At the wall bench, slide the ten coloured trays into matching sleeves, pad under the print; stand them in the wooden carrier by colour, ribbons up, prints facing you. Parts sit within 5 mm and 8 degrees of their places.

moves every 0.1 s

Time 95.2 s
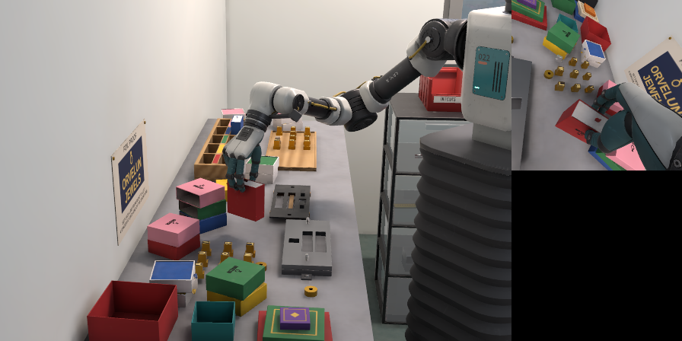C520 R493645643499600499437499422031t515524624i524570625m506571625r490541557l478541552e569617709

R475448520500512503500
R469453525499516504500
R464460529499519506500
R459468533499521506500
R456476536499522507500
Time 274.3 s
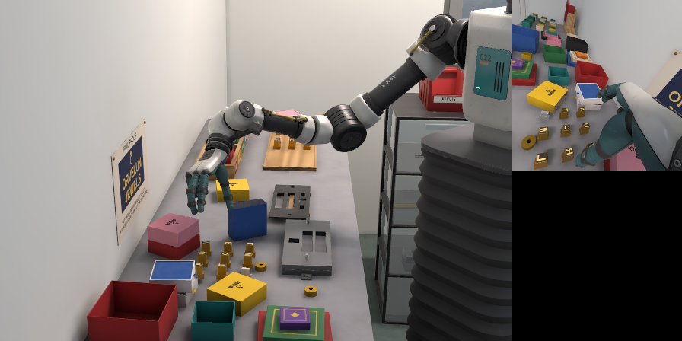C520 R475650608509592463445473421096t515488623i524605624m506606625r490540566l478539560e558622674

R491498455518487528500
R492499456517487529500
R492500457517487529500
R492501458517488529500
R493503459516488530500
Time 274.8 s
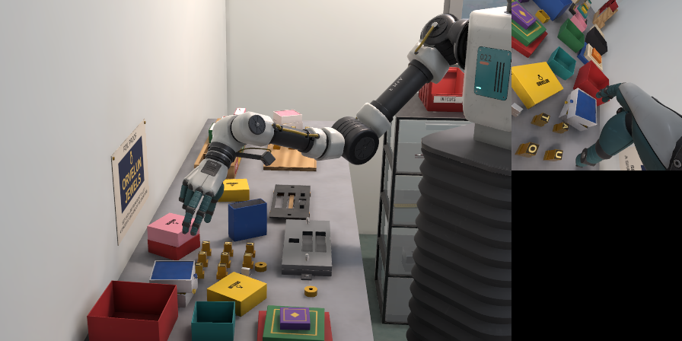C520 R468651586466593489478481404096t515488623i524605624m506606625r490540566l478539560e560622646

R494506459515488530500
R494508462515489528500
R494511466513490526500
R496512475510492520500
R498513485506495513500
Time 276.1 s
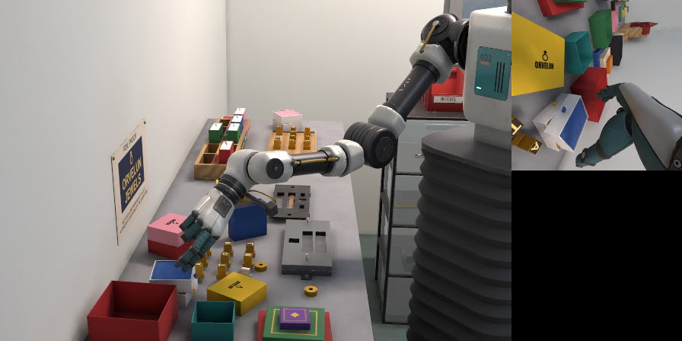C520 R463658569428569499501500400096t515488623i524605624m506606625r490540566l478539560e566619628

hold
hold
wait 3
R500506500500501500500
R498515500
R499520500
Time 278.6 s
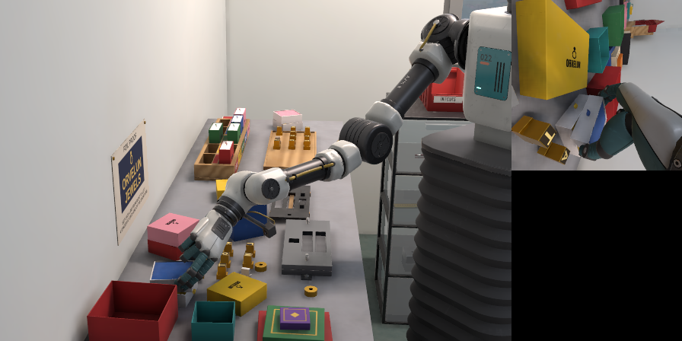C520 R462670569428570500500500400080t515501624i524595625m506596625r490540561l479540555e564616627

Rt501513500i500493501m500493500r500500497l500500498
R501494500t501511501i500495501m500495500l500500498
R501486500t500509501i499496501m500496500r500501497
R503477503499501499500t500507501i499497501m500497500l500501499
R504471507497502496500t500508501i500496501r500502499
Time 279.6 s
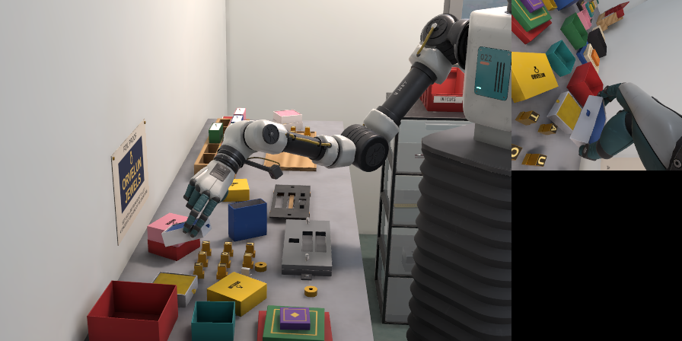C520 R468648587454588489481478404080t515501624i524595625m506595625r490543557l478542552e565625642

R515477545481511475500
R516481546481511474500
R517484547481511474500t501515501i500492501m500493500
R516485547481511474500t500514501i500493501
R516487546481511474500
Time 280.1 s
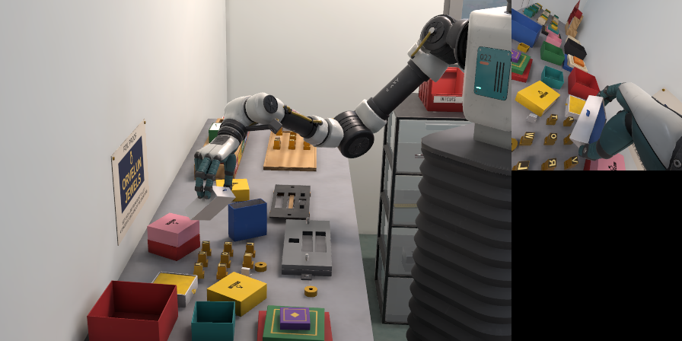C520 R478640609491593463450464421080t515500624i524595625m506595625r490543556l478542551e562627675

R516489546481511474500t500516500i499492501
R517492545482510475500t501517500m500492500
R516494542483510477500
R515495539484509479500
R513497534486508481500
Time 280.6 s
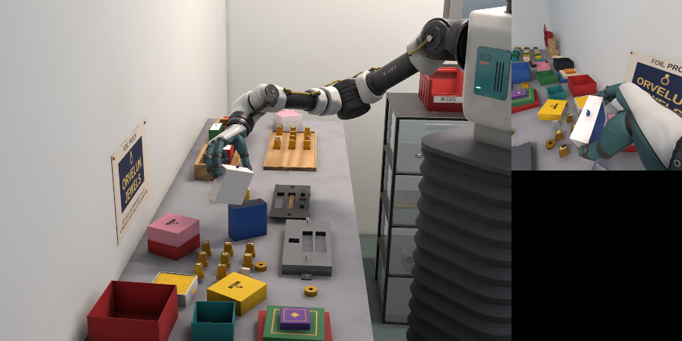C520 R486637631517575436424469443080t515500624i524595625m506595625r490543556l478542551e566612711

R511498529488507483500
R510500525489506485500t501515501m500493500
R510501523490506487500
R510502521491505488500
R509503519492505488500t500516500
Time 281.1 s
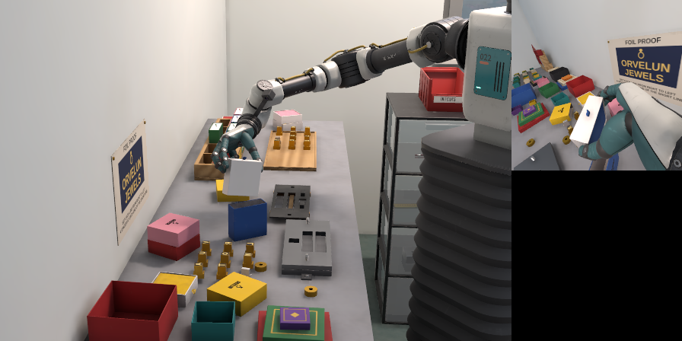C520 R492637643526557422412481457080t515500624i524595625m506595625r490543556l478542551e568594726

R507505516492504490500t500517500i500492501m500492500
R506508513494503492500
R505507508496502495500
hold
hold
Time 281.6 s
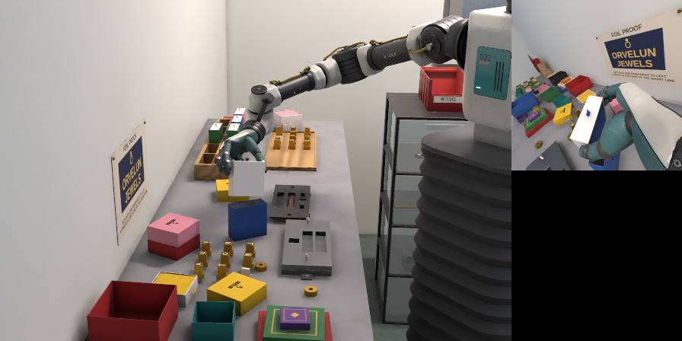C520 R493640648527548417408487462080t514500624i524595625m506595625r490543556l478542551e569591728

R501499499t501516500m500493500
hold
hold
R500498500501499499500t501514501i499493501
R500500500501498498500t501513501i499494501m500494500
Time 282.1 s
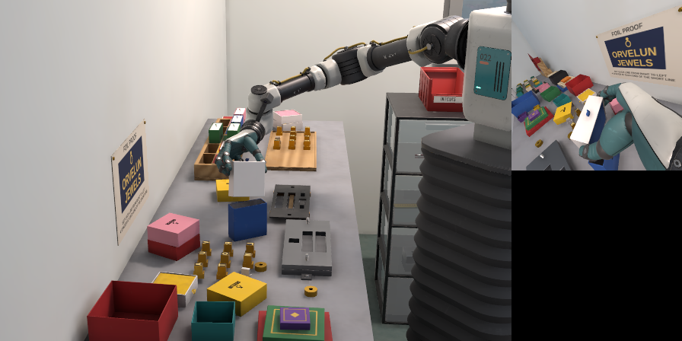C520 R493641648529548417409488461080t514500624i524595626m506595625r490543556l478542551e569591728

R500504499501499498500t502512501
R501507499t502513501
R501507498t501516500i500493500m500493500
R501506499t500517500i500492500
R501504501t500518500i500492501m500492500
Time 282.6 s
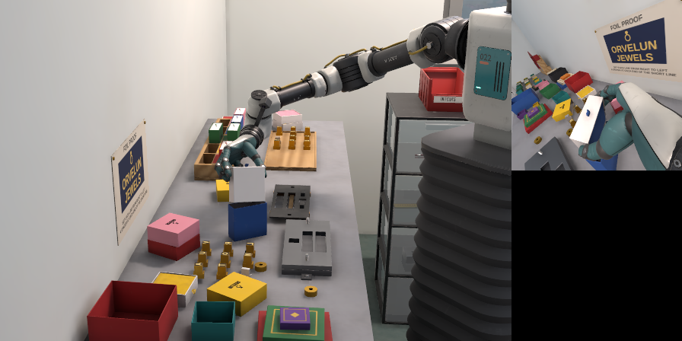C520 R493645648530548418409489461080t515500624i524595625m506595625r490543556l478542551e570596726

R501501503t500515501i500493501m500493500
R502499504t501511501i500495501m500495500
R502499505t501509501m500496501
R502498503502500501500t501510501
R503497500505499502500t500514501i499494501m500494500
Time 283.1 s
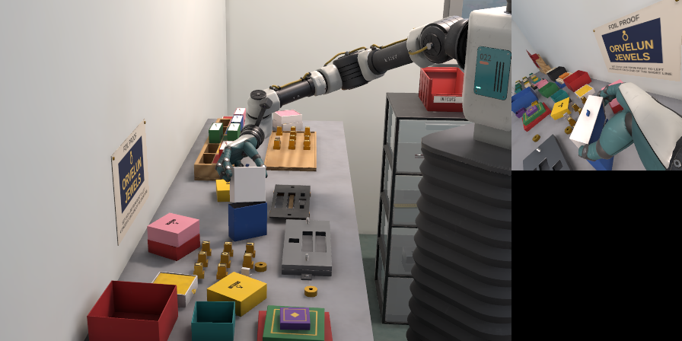C520 R494645650529550418409489461081t515500624i524595625m506596626r490543556l478542551e570595727

R503497497508499503500t501517501i499492501m500492500
R503497496511500504500
R504498494511500503500t501517500
R504500494511500503500
R503502494510499502500
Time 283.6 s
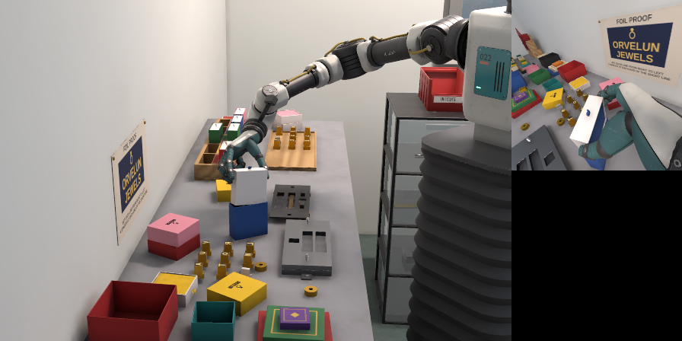C520 R495646648527565429410492458080t515501624i524595625m507595626r490543556l478542551e569588729

R501504493509499500500
R500506492508500498500
R498507491507500497500
R497508492505500497500t500515501
R497508493503501497500
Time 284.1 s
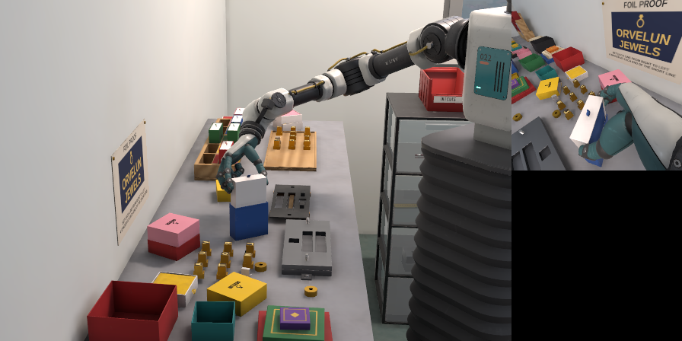C520 R494650645530572437410501457080t515500624i524595625m506595626r490543556l478542551e571599725

R499505496502501498500
hold
Rt501517500i500492501
hold
R501498499
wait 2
R501498498
hold
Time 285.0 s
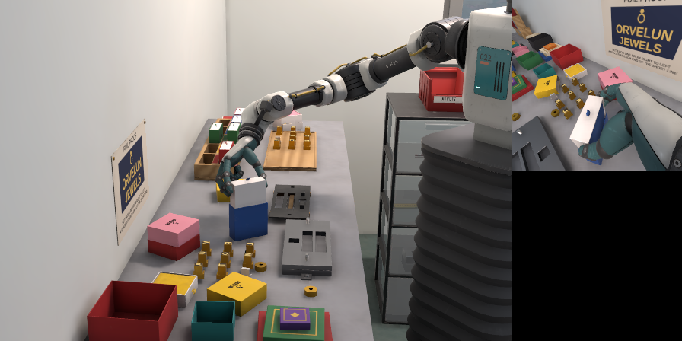C520 R494651645531572438410502457080t515500624i524595625m507595626r490543556l478542551e571603723

R501498498
hold
hold
hold
R501504499
R501510499
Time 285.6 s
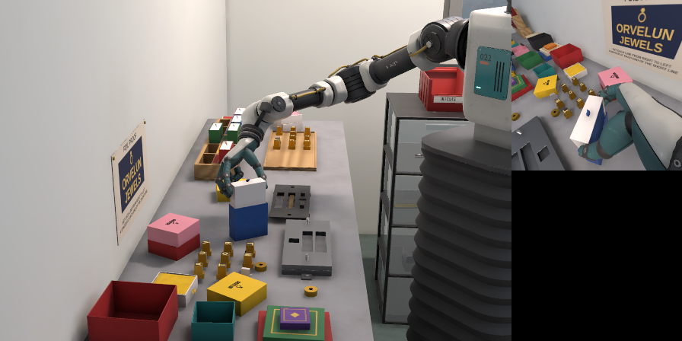C520 R494653644531572438410502457080t515500624i524595625m507595626r490543556l478542551e571604723

R501513499
R501511499t501512501i499494501m499494500
R501506499t500504500i500498500m500498500
R501502499t500499500i500501500m500501500
Rt500497500i500503500m500503500
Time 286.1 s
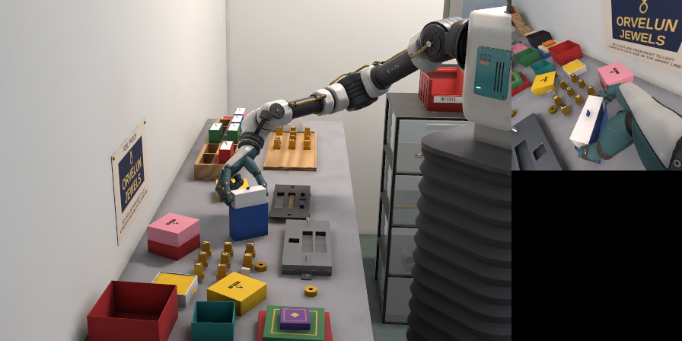C520 R494657644531572438410502457083t515498624i524596625m506596626r490543556l478542551e572608720

Rt500496500i500505500m500505500
Rt500489499i500507500m500510500r500499502l501498502
Rr500498506l500499502
Rt500494499i500505499r500499504l500498505
Rr500499503
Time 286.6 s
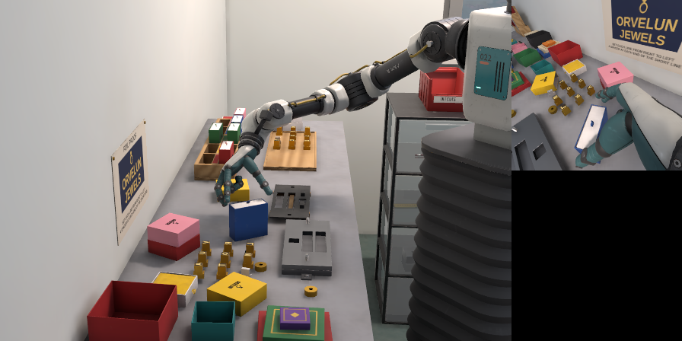C520 R494657644531572438410502457096t515487623i524605624m506607626r490541561l478540555e572608720

Rr500500502
Rl501500502
Rr500500502
Rr500500502l501500502
Rl500500502
Rr500500502
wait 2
R501490499r500499501
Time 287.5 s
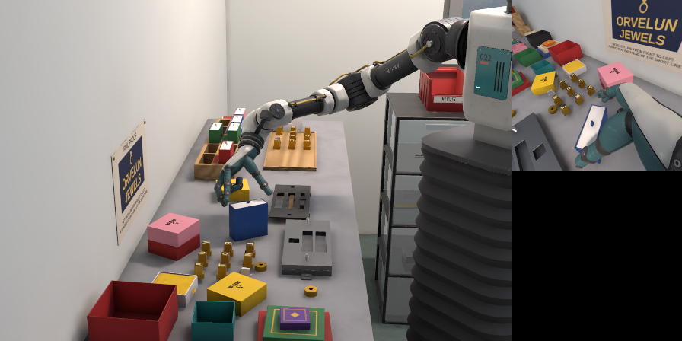C520 R494657644531572438410502458096t515487623i524606624m506607626r490541565l478539559e572608720

R501482499500499500500t500506501i500494501m500494499
R500478500501494504500t500512501i500488501m500488499
R500481499503489509500t500513502i500486501m500489500
R500484498505482514500t501511501i500488500m500487500
R502488497506478518500i500489500m500488500
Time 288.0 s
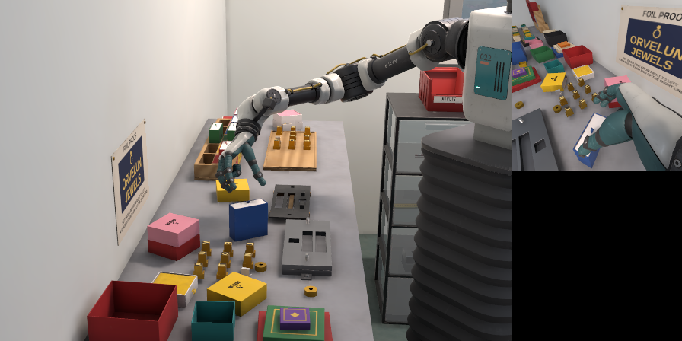C520 R494648644531580448420492441073t515503627i524589625m506591625r490540566l479539559e569602722

R502491496506475520500i500496500m500494500
R502493496507474520500t500503498i500496500m500495500
R503495496507474520500t499501499i500499500m500499500
R503496496507474521500t500502500i499496500m500496500r500500499
R504497496507474521500t500504500i500499500m500498500r499500500
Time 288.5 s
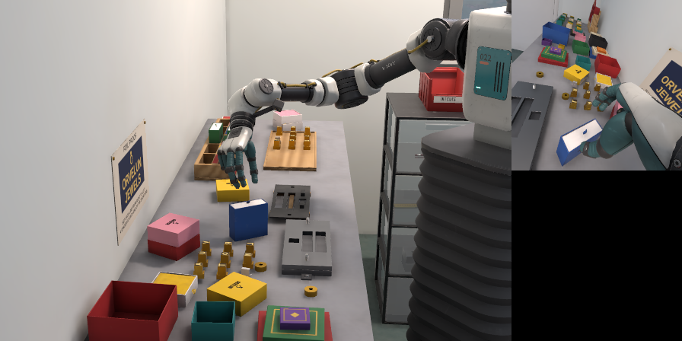C520 R494647644517594470461479410063t515506624i524583625m506584625r490540566l479539559e565606716

R504497496507474521500t500505500i500498500
R504498497506475520500t500510500i500496500m500496500r500501498l500500498
R504499497506474520500t500502500i500499500m500499500r500501500l501500500
R504501497507474520500i500502500m500501500r500500501
R504502497507475520500i500503500l500500501
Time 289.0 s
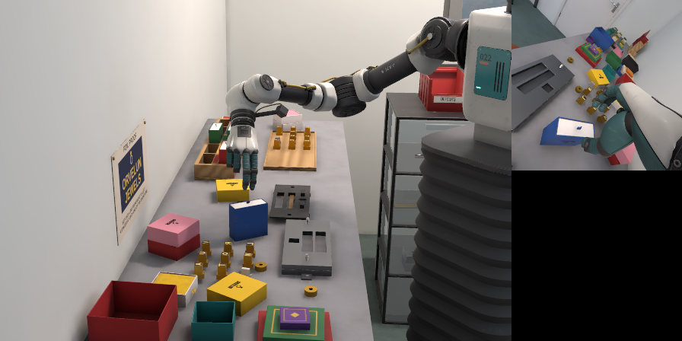C520 R495647643492598484512485402056t515511624i524582626m506582625r490540566l479539559e563610710

R504504497507476520500
R504505498506478518500
R503507499504483513500
R502508499503489509500
R502505499502495504500
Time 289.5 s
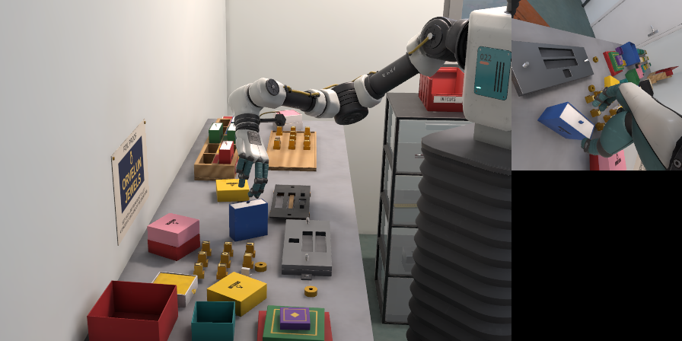C520 R495651642472595487543500410058t515510624i524583626m506583625r490540566l478539559e564614706

hold
R501498499500500500500
hold
hold
R501506500t500503500i500499500m500499500
R502514501t500508500i500496500m500496500r500500498l501500499
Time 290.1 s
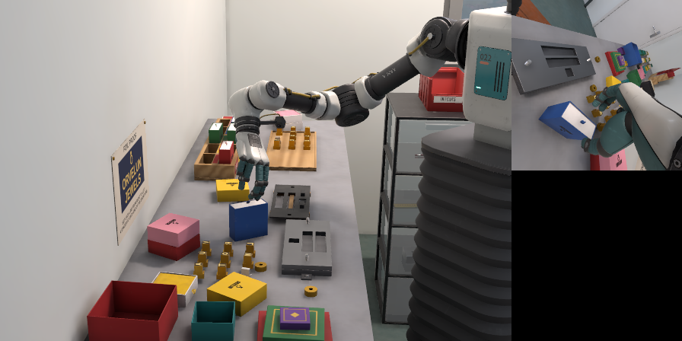C520 R495653642472595487543500410056t515512624i524583626m506583625r490540566l478539559e564615705

R502519500t500503500i500499500m500499500r500500499l501500500
R501519500t500508499i500496499m500496499r500500499l501500499
R501517499t500498500i500499500m500499500r500500501l500500501
R501514500500501500500
R502507500
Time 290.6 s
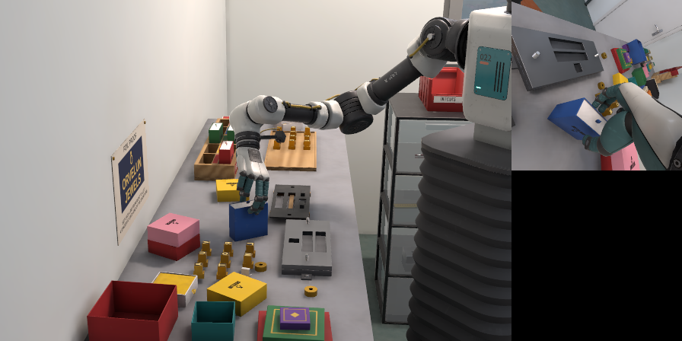C520 R495663642472595487543500410050t515515624i524580625m506580625r490540566l479539560e567619703

R502502500m500501500
hold
R501498499t500506500i500494500m500494500
Rt500512500i500488500m500488500
Ri500489500
Rt500504499i500498499m500499499l500500499
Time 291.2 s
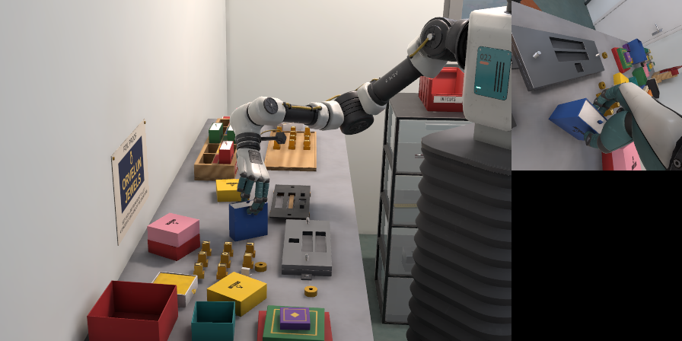C520 R495663642472595487543500410034t515522625i524571626m506571625r490540566l479539560e567620703

Rt501509498i499497499m500498499r500500497l500500498
Rt501514496i499494498m500495498l501500497
Rr500500497
Rt500512498i499492499m500493499r500500497l501501498
Rr500500497l501500498
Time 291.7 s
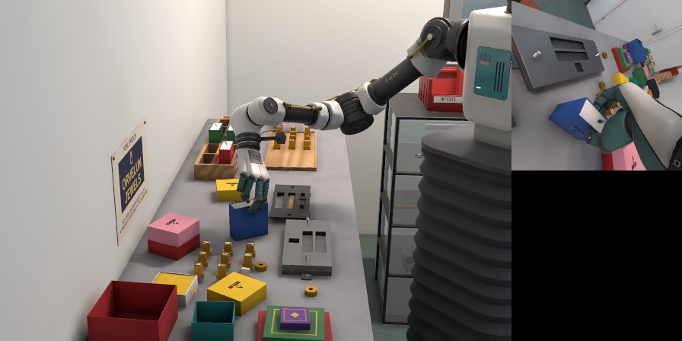C520 R495663643472595487543500410032t515525624i523571625m507571625r490540562l479540556e567620703

Rm499493498r500500497l500500498
Rm499494498r500500497l500500498
hold
R501493500t501513497m500495498r500501497l500501498
R501485500
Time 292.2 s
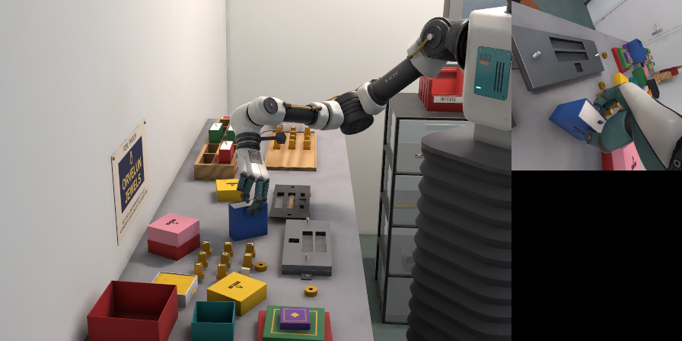C520 R495662643472595487543500410031t515524624i523570625m506570625r490540559l478540553e567619703

R498475505501504500500
R495467513503511499500r500501499l500501498
R491463524505520498500
R487463532507528498500
R485464536508532498500i500494498r499502499
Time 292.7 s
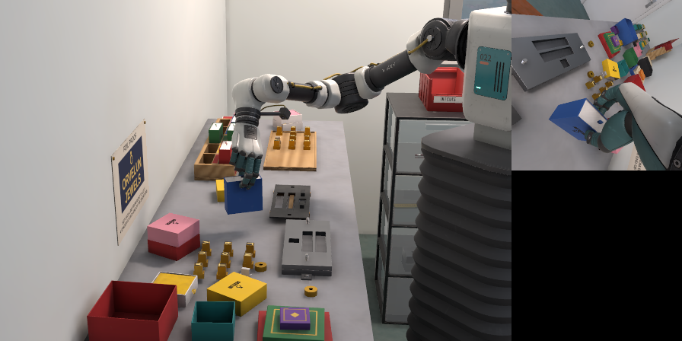C520 R491647652473596501518506402031t515524624i523570625m506570625r490541557l478542551e565606715

R484466537508533498500
R483468538508534498500
R482471538508534497500
R483473537508533497500
R484476535507531498500
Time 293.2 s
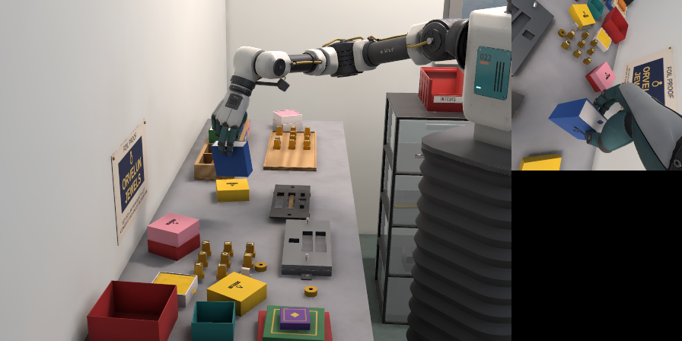C520 R482632673486595528460520410031t515524624i524570625m506570625r489543556l478542551e563586725

R487480530506526498500
R491485522505520498500
R495491512504512499500
R499495505502505500500
R501498501
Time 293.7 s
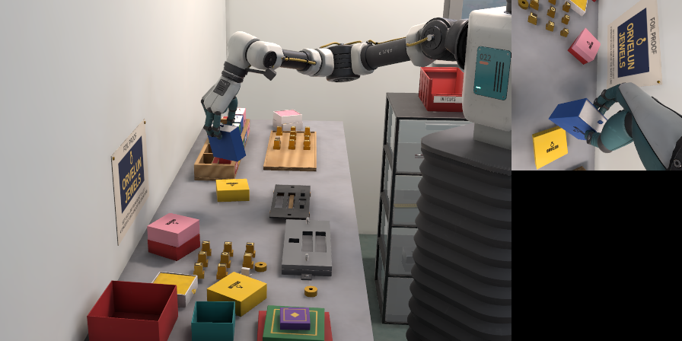C520 R478626684498593537436527428031t515524624i524570625m506570625r489543556l478542551e562589723

hold
hold
hold
hold
B499499500
B497496500
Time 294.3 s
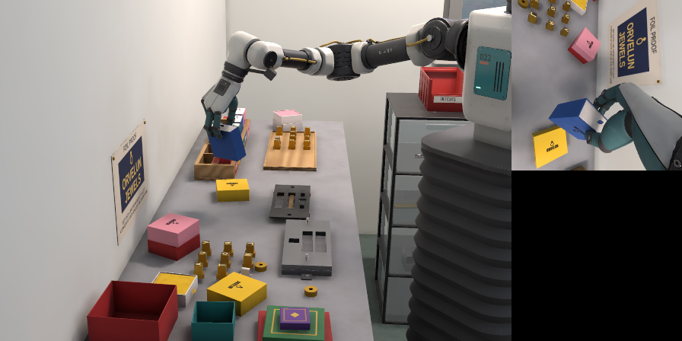C520 R478626684498593537436527428031t515524624i524570625m506570625r489543556l478542551e562588723

B495493500
B492490500
B490488499
B488485499
B486482500
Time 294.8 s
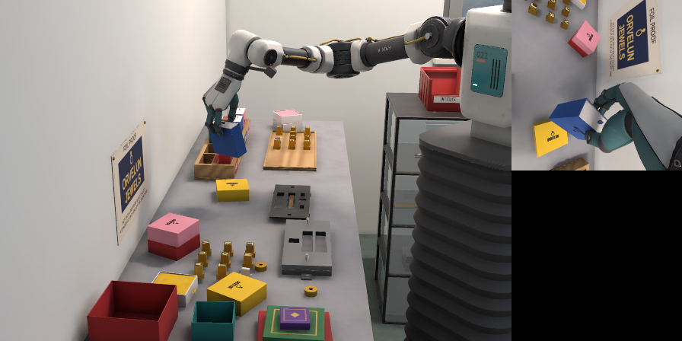C520 R479626693498593537436527428031t515524624i524570625m506570625r489543556l478542551e562588730

B484479500
B483478500
B481476499
B479474499
B478472500
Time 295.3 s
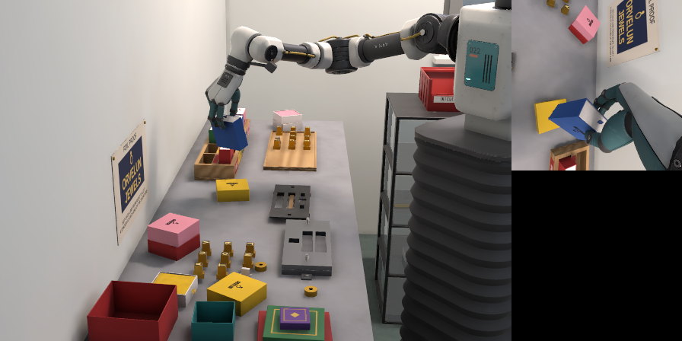C520 R480626709498593537436527428031t515524624i524570625m506570625r489543556l478542551e563588746

B477470500
B475468499
B474467499
B473466499
B473466500
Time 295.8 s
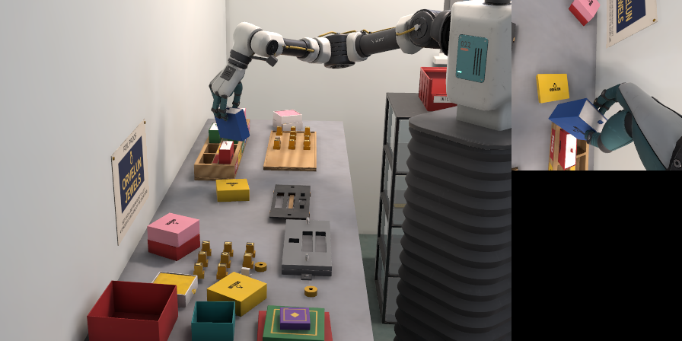C520 R481626732498593537436527429031t515524624i524570625m506570625r489543556l478542551e564588768

B473465500
B473465499
B472465499
B472465499
B472465499
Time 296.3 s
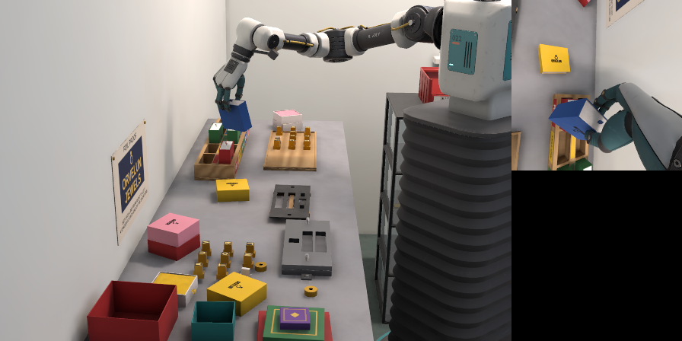C520 R482626756498593537435527429031t515524624i524570625m506570625r489543556l478542551e566588792

B473465499
B473466500
B475467500
B475469499
B477470499
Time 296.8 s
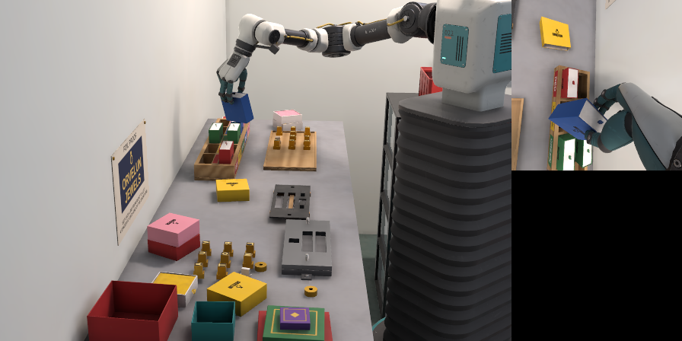C520 R484626779498593537435527429031t515524624i524570625m506570625r489543556l478542551e568588814

B478472500
B479473500
B480475499
B482477499
B484480500
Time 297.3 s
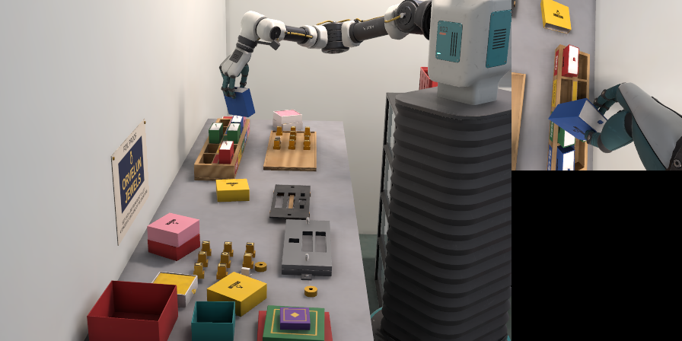C520 R485626796498593537435527429031t515524624i524570625m506570625r489543556l478542551e569588832

B487483500
B489485500
B490488500
B492490500
B495493500
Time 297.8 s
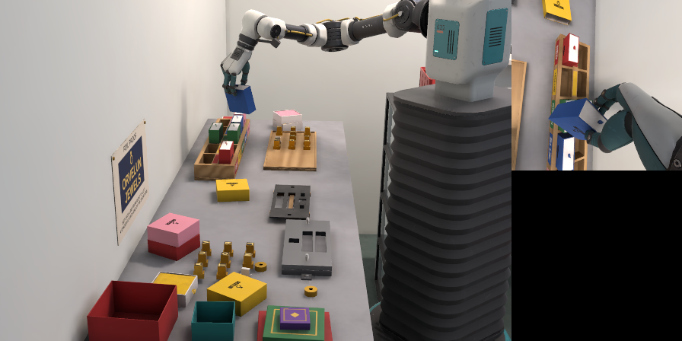C520 R486626805498593537435527429031t515524624i524570625m506570625r489543556l478542551e569588842

B497496500
Ri499494499m500494498
hold
hold
hold
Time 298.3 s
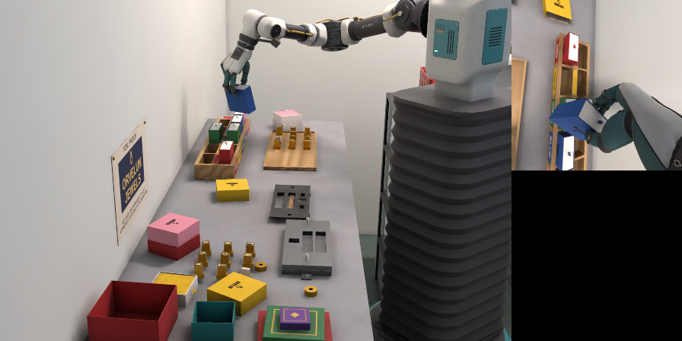C520 R486626805498593537435527429031t515524624i523570625m506570625r489543556l478542551e569588843

hold
R494496501499504503500
R486494504498508507500
R479497513499516510500
R476503525500524512500
